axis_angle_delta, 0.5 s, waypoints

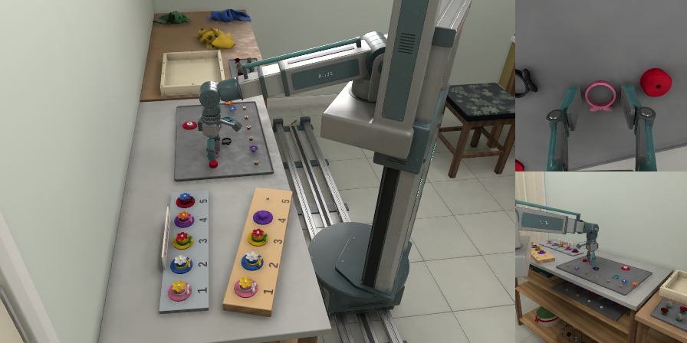R 514 292 23, 0 0 -100, -27 96 0, 48. Base. Camera -261 1426 944, 38 -71 -59, -89 -46 0

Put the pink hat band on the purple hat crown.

position: 0.0 0.0 0.0; gripper: 0.0
base: 0.0 0.0 0.0
